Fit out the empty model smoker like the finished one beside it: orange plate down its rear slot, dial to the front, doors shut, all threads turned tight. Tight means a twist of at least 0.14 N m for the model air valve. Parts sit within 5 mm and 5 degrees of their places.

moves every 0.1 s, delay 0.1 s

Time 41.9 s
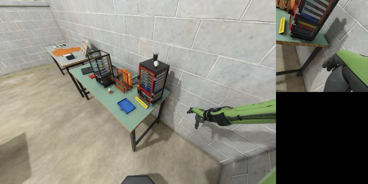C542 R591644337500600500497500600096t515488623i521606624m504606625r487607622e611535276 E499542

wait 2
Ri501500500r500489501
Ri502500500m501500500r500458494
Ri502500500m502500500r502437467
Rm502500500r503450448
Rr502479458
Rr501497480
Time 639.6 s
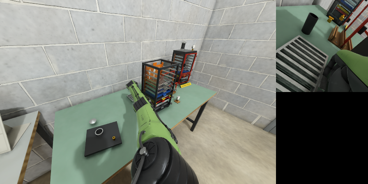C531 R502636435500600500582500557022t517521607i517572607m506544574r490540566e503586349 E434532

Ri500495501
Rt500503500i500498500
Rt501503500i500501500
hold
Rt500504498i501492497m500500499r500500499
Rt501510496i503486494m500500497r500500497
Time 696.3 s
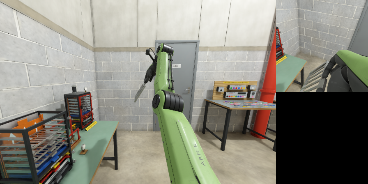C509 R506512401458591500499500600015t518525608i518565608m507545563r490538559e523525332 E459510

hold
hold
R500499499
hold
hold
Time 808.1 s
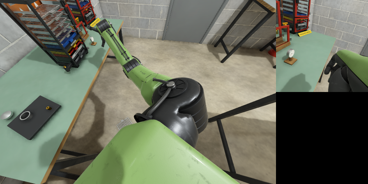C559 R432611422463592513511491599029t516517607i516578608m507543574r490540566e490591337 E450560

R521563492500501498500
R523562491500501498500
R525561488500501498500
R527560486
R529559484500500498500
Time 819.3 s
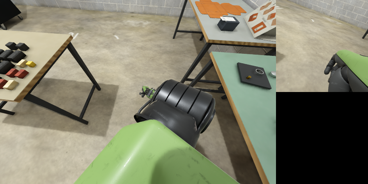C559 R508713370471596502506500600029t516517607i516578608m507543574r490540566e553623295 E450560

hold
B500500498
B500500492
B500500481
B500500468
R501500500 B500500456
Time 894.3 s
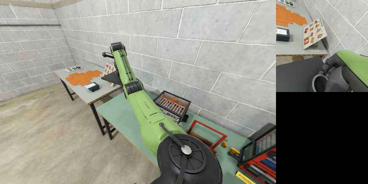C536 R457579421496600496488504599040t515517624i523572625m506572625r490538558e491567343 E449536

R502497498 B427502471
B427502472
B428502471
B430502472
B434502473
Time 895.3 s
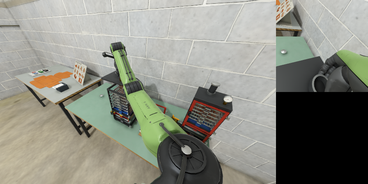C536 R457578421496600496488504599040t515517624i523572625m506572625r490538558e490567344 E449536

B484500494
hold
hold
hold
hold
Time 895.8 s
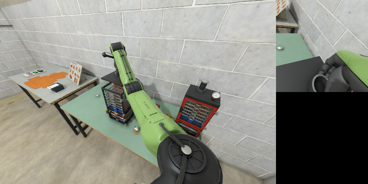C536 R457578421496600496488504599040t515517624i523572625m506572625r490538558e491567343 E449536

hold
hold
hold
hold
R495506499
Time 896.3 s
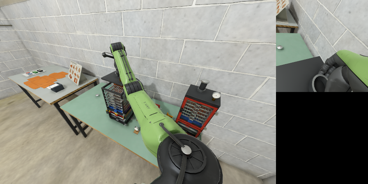C536 R457579421496600496488504599040t515517624i523572625m506572625r490538558e491568343 E449536

R491512497
R490516496500499499500
R491513497
R494508497
hold
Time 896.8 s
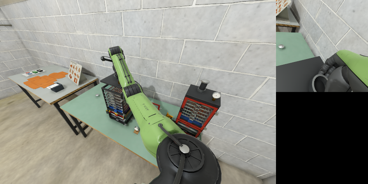C536 R453585420497600496487504599040t515517624i523572625m506572625r490538558e490571342 E449536

hold
R501498499
hold
hold
R500504499500500499500
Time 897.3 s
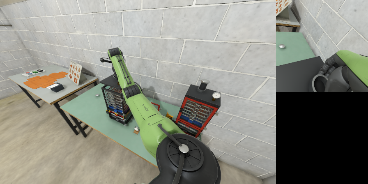C536 R452586420497600496487504599040t515517624i523572625m506572625r490538558e490572342 E449536

R500510498501500499500
R500514497501500498500
R500512498501500498500
R500507498501500499500
R500501499
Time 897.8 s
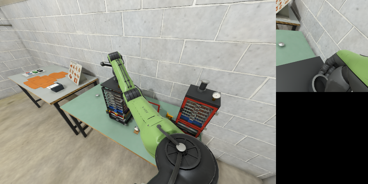C536 R452592420499600498487502599040t515517624i523572625m506572625r490538558e490577341 E449536

hold
hold
R500500498
R501502497500500499500
R501504497
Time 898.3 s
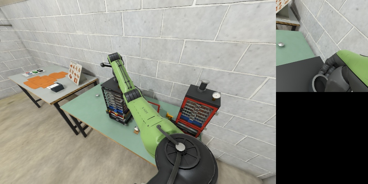C536 R452593420499600499487501599040t515517624i523572625m506572625r490538558e491578341 E449536

R500504498
R500504499
R500504499
R500502499
hold
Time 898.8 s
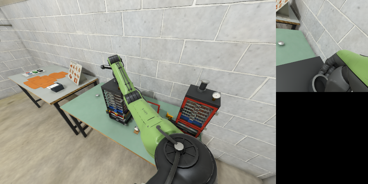C536 R452595420500600499487501599040t515517624i523572625m506572625r490538558e491581341 E449536

hold
R500501499500499499500t501516497i499491498m500492498
Rt500499500i500499500m500499500
Rt500499500i500502500m500501500
Rt500498500i500503500m500503500
Rt500497500i500503500m500504500
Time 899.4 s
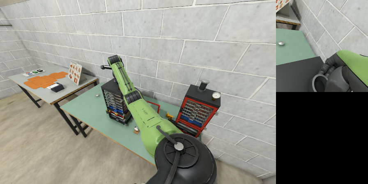C536 R452595420500600499486501599044t516515624i524574625m506573625r490538558e491581341 E449536

Rt500494500i500507500m500508500r500501502
R500501500t500489500i500516500m500516500r500501504
Rt500492500i500517500m501517500r500502506
Ri500514499m501514499
Ri500503499m501509499r500501503
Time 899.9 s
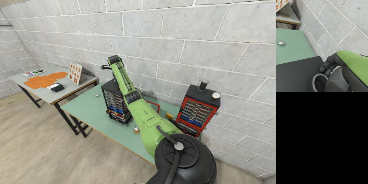C536 R452595420500600499486501599071t515505624i524592625m506590625r490539563e491581341 E449536

Ri500496500
Rm500502500r500500501
Rm500499501
Ri500497501m500497501
Rm500496501
R500494500m500495501
R500484500499500501500m500495501
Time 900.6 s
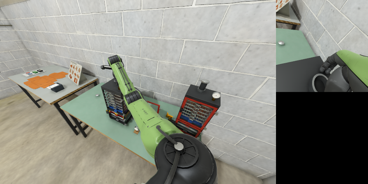C536 R452595420500600499486501599072t515504624i524589626m507593625r490540566e491581341 E449536

R499474500500500502500m500496500
R500472499500500502500
R500478499500499502500
R500489500
hold
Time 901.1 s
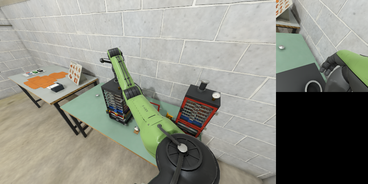C536 R452584420498600499485501599069t515504624i524588626m506589625r490540566e490574342 E449536

R500500500500500500500
hold
R494499497500499500500t500505500i500497499m500495500
R483499493501497501500
R469499486502494502500t499505500i500496500
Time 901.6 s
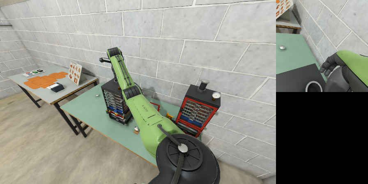C536 R451584419497600499484501599064t516507624i524586625m506586625r490540566e489574342 E449536

R458499479502492503500t500504500m500498500
R452497475502491503500t500509499i500495500m500495499r500501498
R450496472502490504500t500501500i500499500m500499500r500500501
R450496470502490504500t500498500i500501500m500501500r500500501
R451496468502490505500
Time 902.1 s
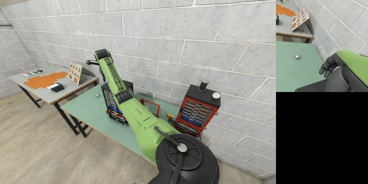C536 R429583408492600502470496595053t515513624i524582625m506581625r490540565e480577337 E449536

R453495467502491505500t500498500
R455494467502491505500
R462494470501492504500
R471495476501494503500
R482497484500496502500
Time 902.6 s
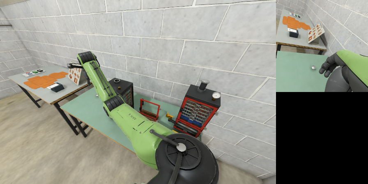C536 R407581392484599503456490589058t515511624i524583625m506583625r490540566e469580329 E449536

hold
hold
R499500500
R499500499
hold
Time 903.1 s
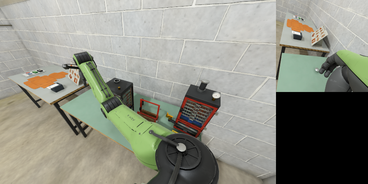C536 R404580389482598502454490588058t515511624i524583625m506583625r490540566e467580327 E449536

R500499499
R500495500e500497500
R500488500e500490500
R500480500e500482500
R500475500e500477500
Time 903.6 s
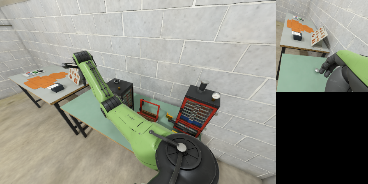C536 R404579389482598502454490588058t515511624i524583625m506583625r490540566e467580327 E449536

R500477500e500478500
R500480500e500481500
R500483500e500483500
R500482500e500483500
R500483500e501484500
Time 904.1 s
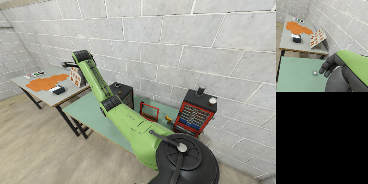C536 R404578389482598502454490588058t515511624i524583625m506583625r490540566e466579327 E449536

R500482499e500483500
R500482499e501483499
R499483500e501482499
R499488500e501486499
hold
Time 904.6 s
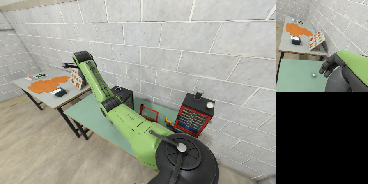C536 R404579389482598502454490588058t515511624i524583625m506583625r490540566e466580327 E449536

hold
hold
hold
hold
B500500498
B501500490
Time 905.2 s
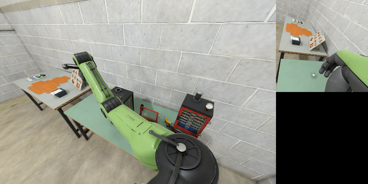C536 R404580389482598502454490588058t515511624i524583625m506583625r490540566e467580327 E449536

R500499500 B502500475
R501499501 B503500459
R503499502 B504500444
B505500434
B505500427
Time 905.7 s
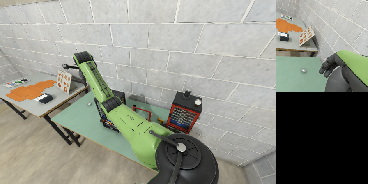C536 R405580389483598502454490588058t515511624i524583625m506583625r490540566e465580326 E449536

R500500500 B505500425
B505500425
B506500430
B505500438
B504500450
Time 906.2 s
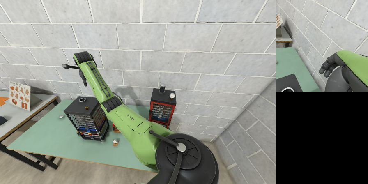C536 R404580389482598502454490588058t515511624i524583625m506583625r490540566e465580326 E449536

R499500499 B502500464
R499499498 B501500481
hold
R498500498
hold
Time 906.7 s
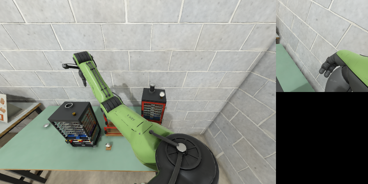C536 R404580389482598502454490588058t515511624i524583625m506583625r490540566e466580327 E449536

hold
hold
hold
hold
hold
B503500500
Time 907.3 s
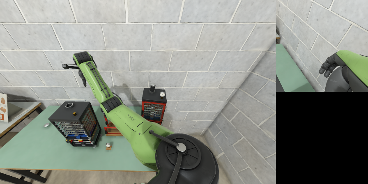C536 R404580389482598502454490588058t515511624i524583625m506583625r490540566e467580327 E449536

B511500498
B524500496
B536500493
B548500492
B556499490
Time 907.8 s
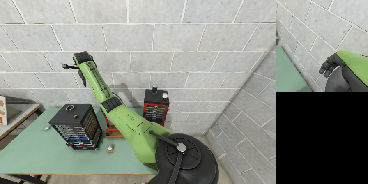C536 R404579389482598502454489588058t515511624i524583625m506583625r490540566e467580326 E449536

B564499489
B567499489
B569499491
B567499490
B564500491
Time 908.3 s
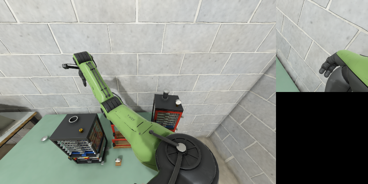C536 R404580389482598502454490588058t515511624i524583625m506583625r490540566e469580324 E449536

B557500492
B549500491
B538500492
B526500495
B513500498
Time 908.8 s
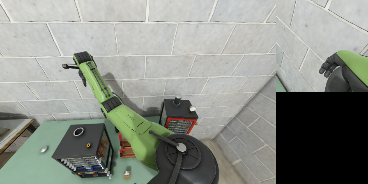C536 R404580389483598502454490588058t515511624i524583625m506583625r490540566e468580325 E449536

hold
hold
hold
hold
hold
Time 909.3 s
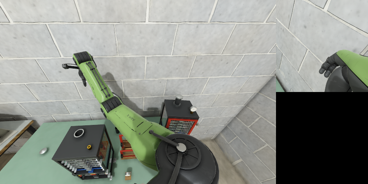C536 R404580389482598502454490588058t515511624i524583625m506583625r490540566e466580327 E449536

R499513503
R501525504500500499500
R502540506500500498500
R503549508500500497500
R504556508500500497500
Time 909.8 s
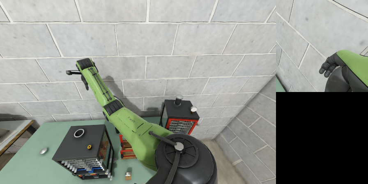C536 R404591391484599502454491588058t515511624i524583625m506583625r490540566e468584326 E449536

R505557507500501497500
R508556505500501497500
R510556503500500497500
R512556501501500497500
R513556500500500497500
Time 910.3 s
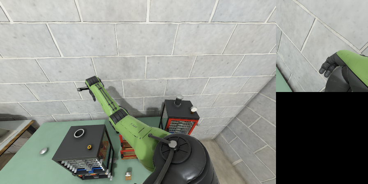C536 R408620394490599502454493588058t515511624i524583625m506583625r490540566e474598324 E449536

R515555499500500497500
R516554498500500497500
R518554496500500497500
R519553495501499497500
R521553494501499497500
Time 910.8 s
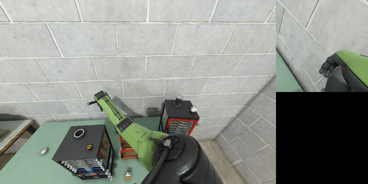C536 R417648393495600502453496588058t515511624i524583625m506583625r490540566e482610319 E449536

R523552493500499497500
R524550491500500497500
R525549489500499497500
R527549488500499497500
R528548487500499497500
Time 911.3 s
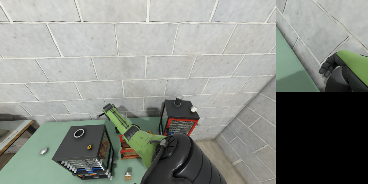C536 R429675388501600503452498587058t515511624i524583625m506583625r490540566e491620314 E449536

R529546486500499497500
R528542486
R523532489500499498500
R517522492
R509511496
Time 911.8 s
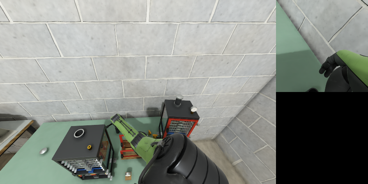C536 R442695382505600503450500587058t515511624i524583625m506583625r490540566e501628308 E449536

R504506498
hold
hold
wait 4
R500500501
hold
